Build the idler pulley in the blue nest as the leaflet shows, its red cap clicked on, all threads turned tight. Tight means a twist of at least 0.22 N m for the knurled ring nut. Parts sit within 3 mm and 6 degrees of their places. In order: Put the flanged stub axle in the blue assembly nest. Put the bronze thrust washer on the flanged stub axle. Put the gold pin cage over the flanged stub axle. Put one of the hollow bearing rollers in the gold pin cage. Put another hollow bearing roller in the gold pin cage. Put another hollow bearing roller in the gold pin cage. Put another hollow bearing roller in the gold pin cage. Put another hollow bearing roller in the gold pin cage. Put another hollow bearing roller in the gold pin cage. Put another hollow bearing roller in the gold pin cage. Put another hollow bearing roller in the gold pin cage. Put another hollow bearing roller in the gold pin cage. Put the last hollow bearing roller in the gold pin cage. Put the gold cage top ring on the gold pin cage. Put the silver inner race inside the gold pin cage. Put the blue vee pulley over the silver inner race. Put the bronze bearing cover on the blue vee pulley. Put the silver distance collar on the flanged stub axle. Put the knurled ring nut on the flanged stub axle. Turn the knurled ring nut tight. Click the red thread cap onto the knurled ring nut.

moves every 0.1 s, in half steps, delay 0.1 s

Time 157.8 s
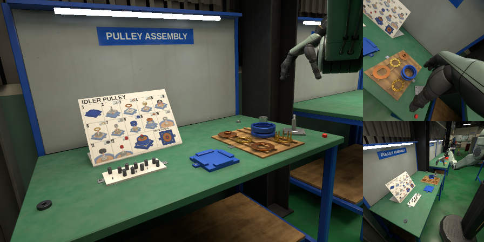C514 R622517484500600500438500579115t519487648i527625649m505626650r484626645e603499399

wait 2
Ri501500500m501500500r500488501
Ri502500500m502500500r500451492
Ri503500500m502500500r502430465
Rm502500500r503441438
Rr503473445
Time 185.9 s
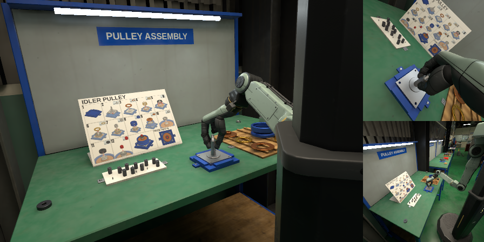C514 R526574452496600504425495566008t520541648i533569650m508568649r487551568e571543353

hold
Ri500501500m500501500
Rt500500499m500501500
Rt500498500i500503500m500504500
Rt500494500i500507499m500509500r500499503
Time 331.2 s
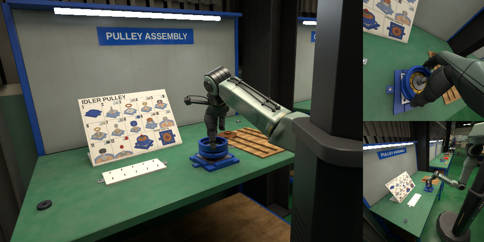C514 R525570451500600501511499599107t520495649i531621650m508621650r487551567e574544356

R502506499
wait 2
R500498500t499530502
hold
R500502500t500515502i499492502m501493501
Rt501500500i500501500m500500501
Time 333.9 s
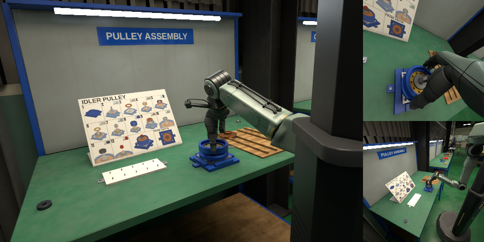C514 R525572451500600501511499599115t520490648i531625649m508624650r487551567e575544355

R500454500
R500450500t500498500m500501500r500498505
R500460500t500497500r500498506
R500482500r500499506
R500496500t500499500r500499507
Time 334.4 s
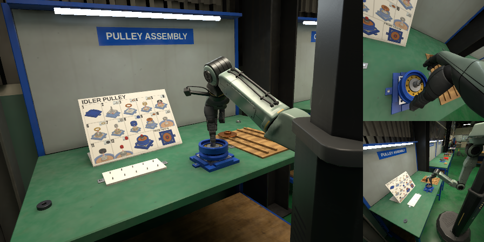C514 R525562451499600501511499599115t520488648i531625649m508625650r487550571e572544358

Rr500499506
Rr500499505
hold
hold
R498502501
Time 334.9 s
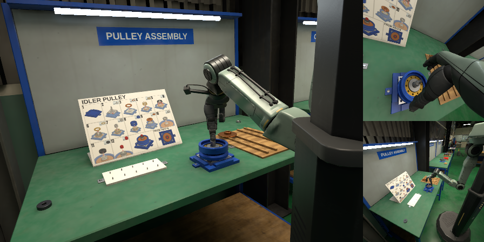C514 R525561451500600501511499599115t520487648i531625649m508625650r487548579e572544359

hold
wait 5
Ri499500500m500496500
Ri495500500m498475495
Ri492500500m498443477
Ri492500500m500437449
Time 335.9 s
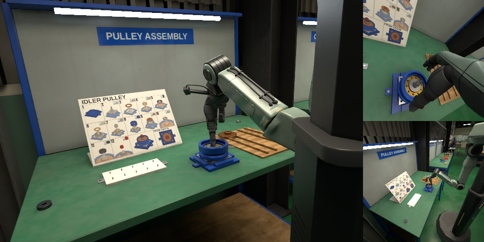C514 R525561451500600501511499599115t520487648i529625649m507616649r487548580e572544359

Ri494499500m502460450
Rm502485469
hold
Ri499501500m500499494
R501500502t499505501i499499500
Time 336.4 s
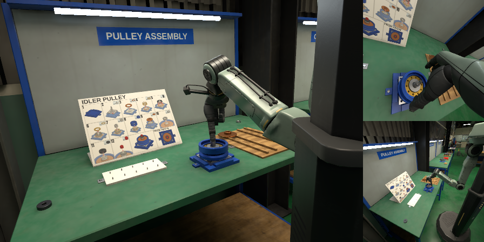C514 R525561451500600501511499599082t520487648i520624649m508553594r487548580e572544359

R509498523500496500500t499509501i499496501m500500497
R520498547499492503500t500511501i500494501
R529498569499486506500t500511500i500493500
R536500584499478506500t500510500i500493499
R539500589500470507500t500511500
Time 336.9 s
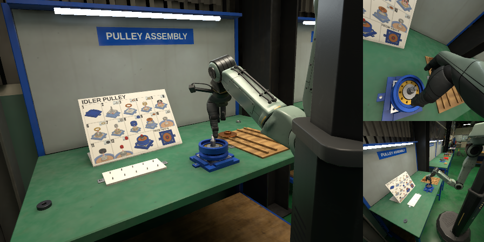C514 R528561460498600500504500600065t520499649i519615651m508553590r487548580e570543363

R540502591501466509500t500509498i500494499
R539504589501466509500t500510492i500492500
R537506586501466509500t501511484i500490496
R537508583501466509500t502510483i500490490
R536512581500466507500t501504490i501491485
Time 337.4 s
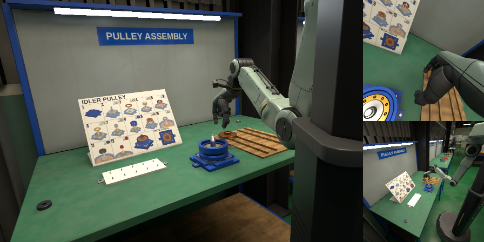C514 R538562485491599497473501596041t520517641i520602649m508552590r487548580e570540382

R533516580500468507500t501503495i502491485
R531518577501470509500t501505497i500500503m500500499
R530522571500472507500t500501498i499503504m499500500
R526526561500478504500t500500499i501498495m499500500
R522530555500482504500t499501502i501493495m500500499r500500499
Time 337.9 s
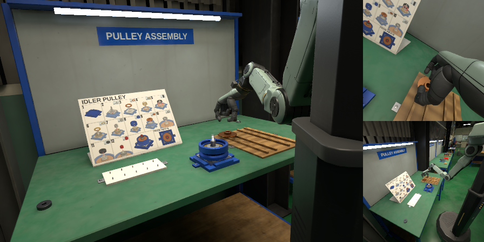C514 R547567507485599491445499584029t522525628i520594640m508552589r487548580e575531405

R518536548500486504500t500509501i502488496m501500496r500500497
R512544535502490503500t501514497i502486496r500500496
R508544521501494502500m500500496r500500496
R503526508t500493500i499507498m500500504r500500503
Rt500488502i499512501m500500503
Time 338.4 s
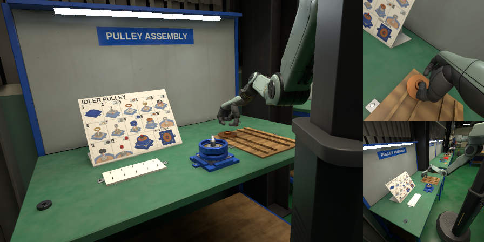C514 R552577518483598489435497576009t522536627i524576630m508553585r487548576e579522419

Rm500500504
hold
R500506500
R500520500
R502530499
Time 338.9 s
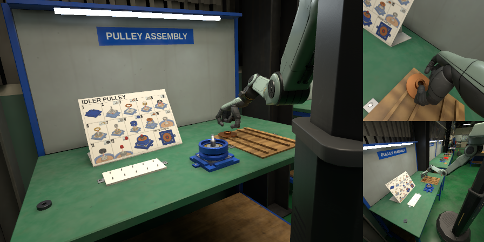C514 R552579518483598489435497576027t522525629i523588631m508552590r487548580e579521419

R502530499
R502524499
R500520500
R500516500
R500508500
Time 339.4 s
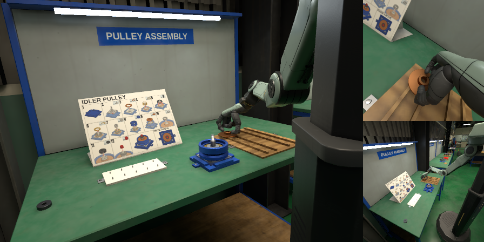C514 R552586518483598489435497576027t522525629i523588631m508552590r487548580e579521419

hold
hold
Rt500502500i500497499
Rt500505500i500495500
Ri500495500
Rt500504500i501495500
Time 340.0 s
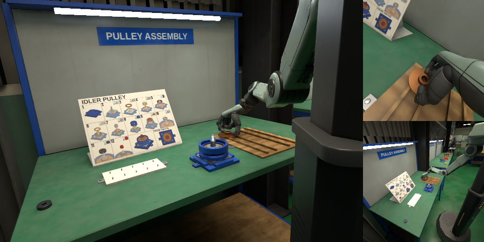C514 R552587518483598489435497576024t523526628i523585630m508552590r487548580e579521419

Ri501495500
Rt500502500i500499500
Rt500499500i500499499
Rt500502499i500496498m500500497r500500498
Rt500504498i501493497m500499496r500500496
Rt500505499
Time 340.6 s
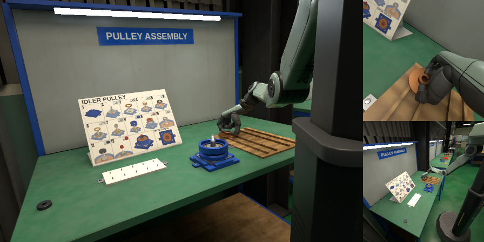C514 R552587518483598489435497576018t523530628i523581630m508552588r487548579e579521419

R500498500t500506499i501492498m500500496r500500496
R500488500m500500496r500500497
R500472496m500500496r500500497
R497452492m500500496r500501497
R493440481502500499500
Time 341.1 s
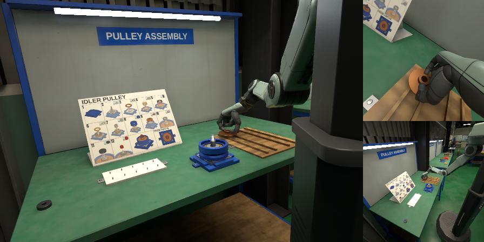C514 R552583517483598489436497576017t523531629i523580631m508552582r487548573e579522418

R483438461m500500496r500501497
R475442445
R470448432m500501497r500501497
R465454421
R460460409
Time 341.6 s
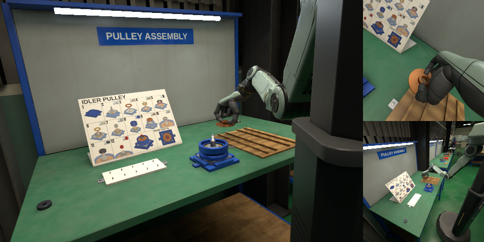C514 R546568504484598491436497577017t523531629i523581631m508553577r487550569e577530407

R459466403m500501499r500501499
R458472401
R456476403
R455482401
R457486400
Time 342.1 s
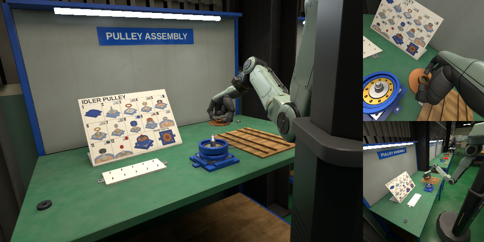C514 R535560477484598491436497577017t523531629i523581631m508554575r487551567e573539386

R458494401
R459502408
R467514428
R481524458498500501500
R493522481
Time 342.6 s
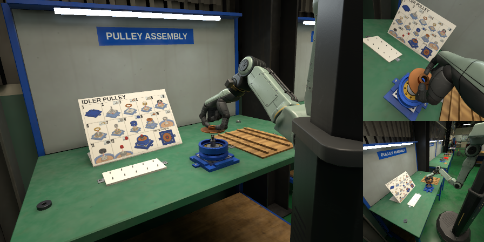C514 R525561453484598490436497577017t523531629i523581631m508554575r487551567e573543364

hold
R500500500
hold
hold
R500504500498500501500
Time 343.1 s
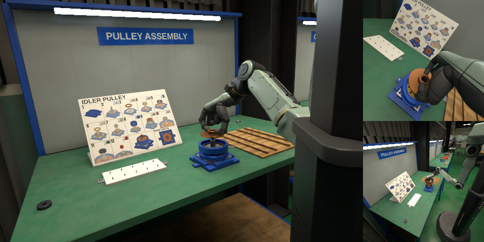C514 R525563452483598490436497577017t523531629i523581631m508554575r487551567e574544361

R503514501496500500500
R503522501
R500526500
R500528500
R500528500
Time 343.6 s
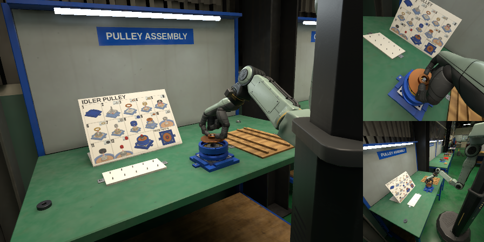C514 R525569452483598488436499577017t523531629i523581631m508554575r487551567e574544360

R502526499
R500522500
R500514500
hold
hold
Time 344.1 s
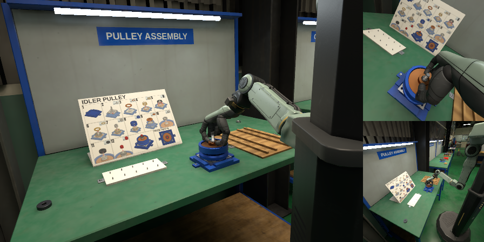C514 R525575452483598488436499577017t523531629i523580631m508554575r487551567e574544358

hold
R500500500t500503499i500496499
Rt500499500i500500501
Ri500501500
Rt500499500
Rt500499500i500501499
Rt500498499i500502499
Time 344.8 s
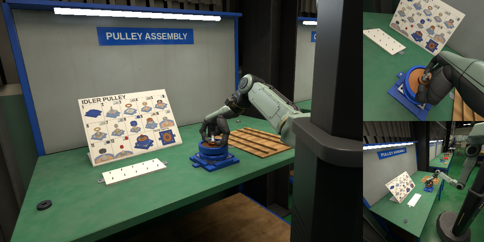C514 R525575452483598488436498577020t522529629i523582631m508554575r487551567e574544358

Rt500494501i499506499m500500501r500499501
Rt500494501m500499507r500498506
Rt500495500r500497508
Rt499497499m500500507r500498508
R501488502m500500507r500500506
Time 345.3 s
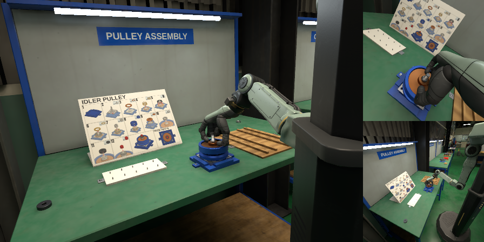C514 R525575452483598488436499577028t522523629i522588630m508553582r487548574e574544358

R504470510i500499500m500500506r500500504
R508462535500504500500t500502500m500500504
R511466566499510498500t500503500m500500502
R514476588501514497500r500500501
R516486598501518497500
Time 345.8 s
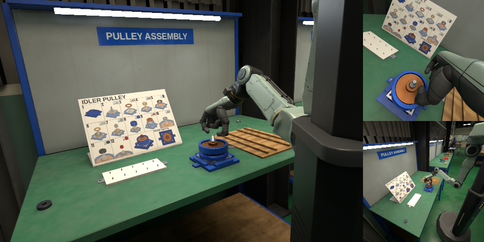C514 R527567462484598488440499580027t522524629i522587630m508553589r487548579e573543367

R519490603502522496500
R519494603505526497500
R518498602505526497500
R517498603504526495500
R518500604504528495500
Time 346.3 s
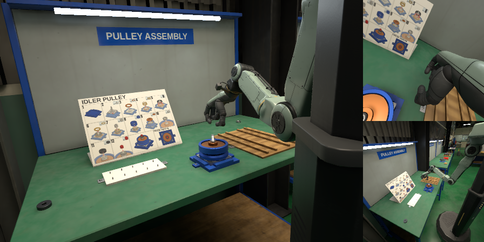C514 R532566491484599493459500591026t522525629i522587630m508553589r487548580e570539387

R518502604504530495500
R519504603504528495500
R517504603504528495500
R517504603504526495500
R517504603505524497500
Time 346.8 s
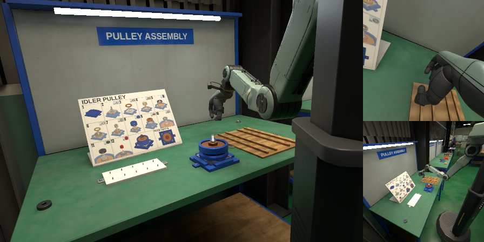C514 R536567520487599498484500599026t522525629i522587630m508553589r487548580e567529407

R517506595505520497500
R515506585505516497500
R512506577505514497500
R511504566503510498500
R510504557
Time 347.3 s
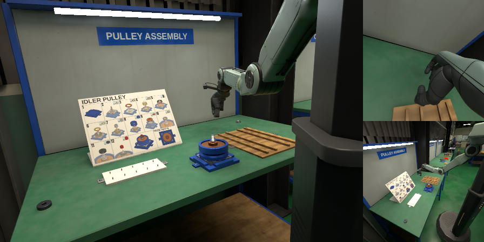C514 R540568545489599502500498600026t522525629i522587630m508553589r487548580e564513427

R507504538
R502502515
hold
hold
hold
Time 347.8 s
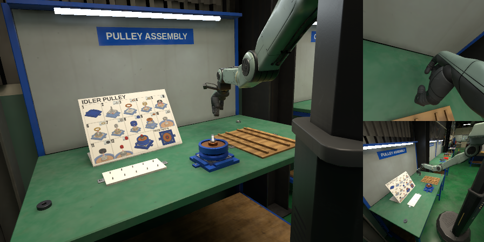C514 R541569552490599503501497600026t522525629i522587630m508553589r487548580e564504435

hold
hold
R502502499
hold
hold
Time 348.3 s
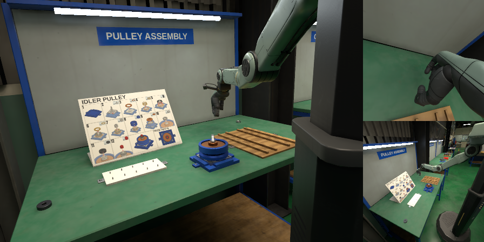C514 R542569552490599503501497600026t522525629i522587630m508553589r487548580e564504435

hold
B504500498
B514500492
B527500485
B539499479
B547499475
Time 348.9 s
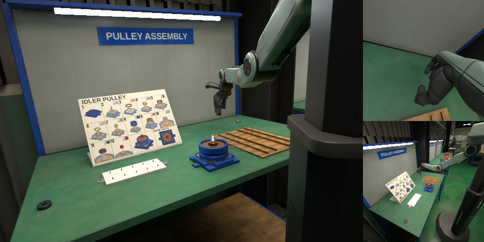C514 R547568557490599504503497600026t522525629i522587630m508553589r487548580e567505441

B550499473
B550499474
R500496497 B546499475
B538499479
B527499485
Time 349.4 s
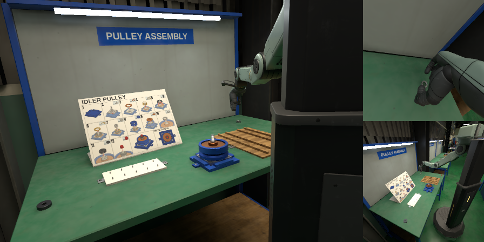C514 R576569586490599504513497599026t522525629i522587630m508553589r487548580e584504467

R497498497 B514500493
R495494494
hold
hold
hold
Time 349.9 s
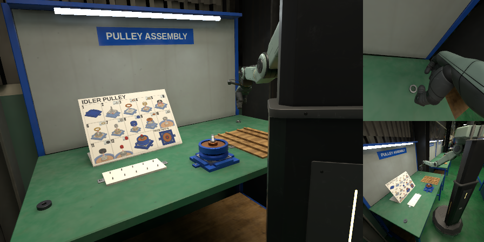C514 R584569592490599504516497599026t522525629i522587630m508553589r487548580e589504474

hold
hold
hold
hold
R500504500
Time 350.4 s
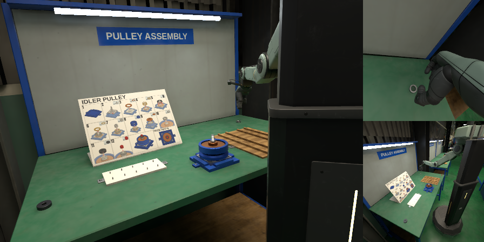C514 R585569592490599504516497599026t522525629i522587630m508553589r487548580e589504474

R501520502e500518500
R501538502e500538500
R500548500e500546500
R500548500e500542500
R500546500e500540500
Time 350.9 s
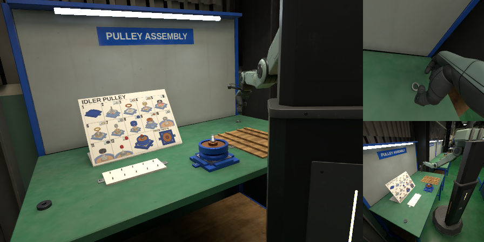C514 R585576592490599504516497599026t522525629i522587630m508553589r487548580e589511474

R500538500e500542500
R500522500e500540497
Re500520497
hold
hold
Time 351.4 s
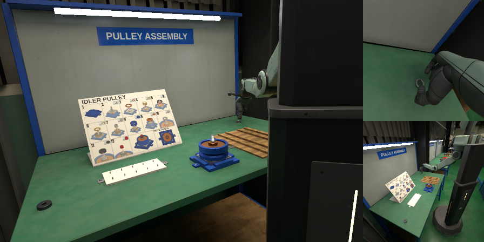C514 R585585592490599504516497599026t522525629i522587630m508553589r487548580e589521474

hold
hold
hold
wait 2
R502498499
R502502499
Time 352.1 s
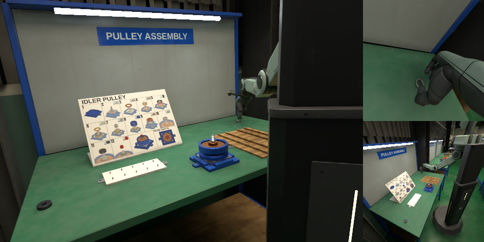C514 R585584592490599504516497599026t522525629i522587630m508553589r487548580e589520474

R500514500
R499526498
R500528500
R502526499
R502520499
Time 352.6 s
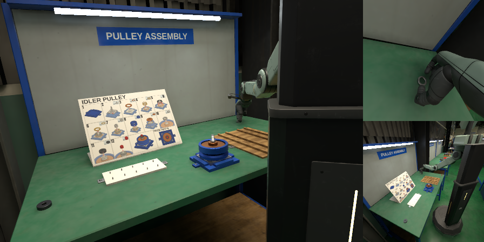C514 R585590592490599504516497599026t522525629i522587630m508553589r487548580e589519474

R500518500
hold
R500502500
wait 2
Rt500503500i500497500
Rt501505500i501495500
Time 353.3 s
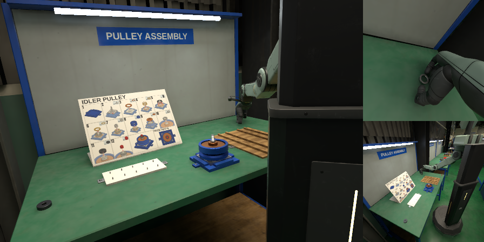C514 R585593592490599504516497599026t522525628i522587630m508553589r487548580e589518475

hold
Ri500495500
Rt500502500i500495500
Ri501495500
Rt500503500i501495500
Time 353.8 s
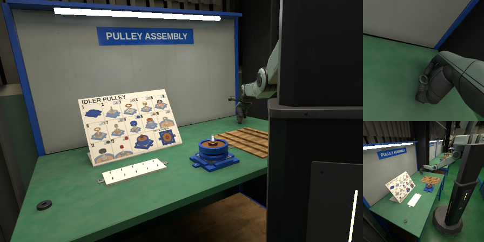C514 R585593592490599504516497599017t522530628i523579630m508553589r487548580e589518475

Rt500499500i500499500
Rt500502500i500498499m500500498r500500498
Rt500504499i500496498m500500496r500500496
R500496500
R500486500t500506499i501493498m500500496r500500496
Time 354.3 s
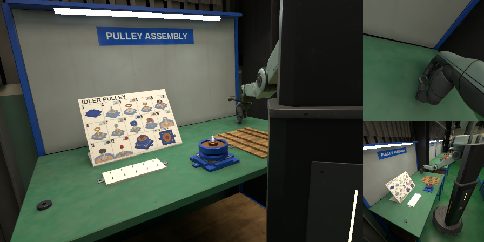C514 R585593592490599504516497599015t523532628i523578630m508553586r487548577e589518475

R500472500m500500496r500500497
R500458494t500506498m500500496r500500497
R501452483m500500496r500501497
R502454469
R503456461i501493497m500500497r500501497
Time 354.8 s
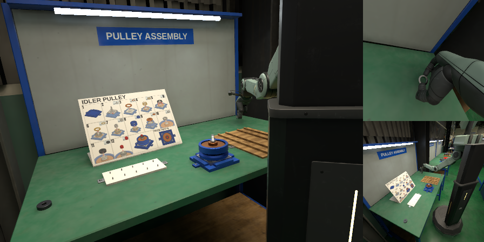C514 R585583590490599505516497599014t522532629i523577631m508553580r487549572e589523471

R505458454m500500497r500501497
R507460444
R507462434497500500500m500501498r500501498
R506464424
R508464417
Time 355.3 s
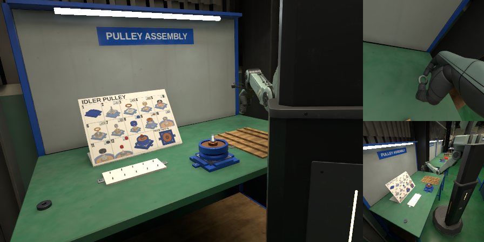C514 R587571574491599505516497599014t522532630i523577631m508553576r487550568e590535459

R510466410
R509470406
R508472404
R509474403
R509476403497498500500
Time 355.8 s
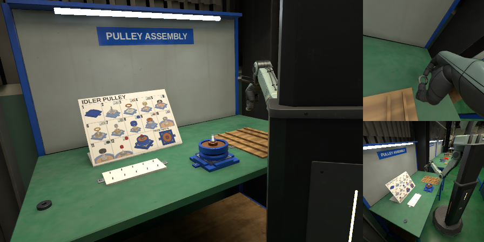C514 R590562549491599505516496599014t522532630i523577631m508554576r487551568e591547441

R509478403
R510480404
R512482406
R508486417
R505490432
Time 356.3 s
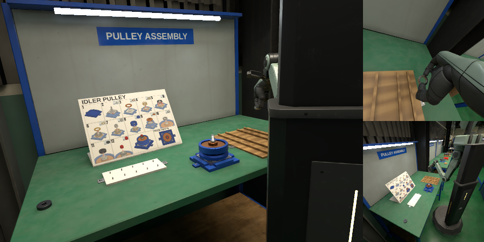C514 R593556522491599505516496599014t522532630i523577631m508554576r487551568e591555424

R503494458
hold
hold
hold
R500500500
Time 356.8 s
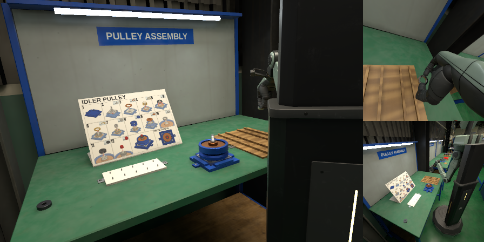C514 R594555515491599504515497599014t522532630i523577631m508554576r487551568e591556418

hold
hold
R502498499
hold
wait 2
B497500504
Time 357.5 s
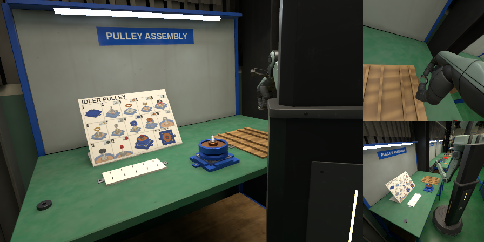C514 R594555514491600504515497599014t522532630i523577631m508554576r487551568e591556418

B489500513
B479500525
R495496494i501494498r500501500 B470499537
R493496495 B463498548
Rt501506497 B457498554
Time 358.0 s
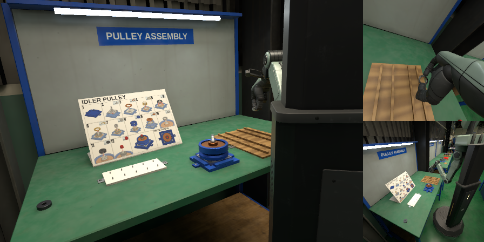C514 R582555507490599503509498600014t522532630i523577631m508554576r487551568e586556411

B452497556
B450497559
B451497559
B452497557
B456498551
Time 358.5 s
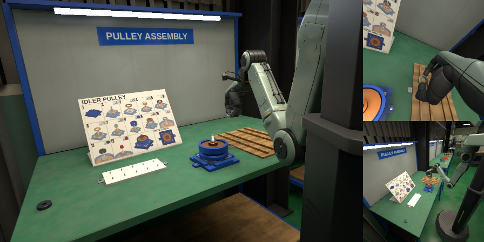C514 R546555478490600501487497599014t523533629i523578631m508554576r487552568e571556385

B461498544
B469498537
B478499526
R501502504 B488499513
R503502505
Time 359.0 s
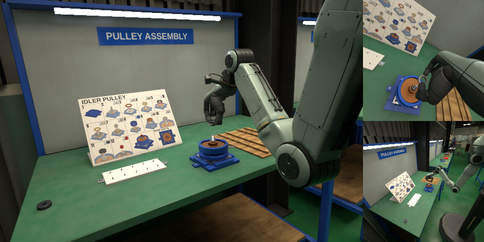C514 R525555452490600500471497596014t523533629i523578631m508554576r487552568e565556365

R503502505
hold
hold
hold
R502488500 B500500500
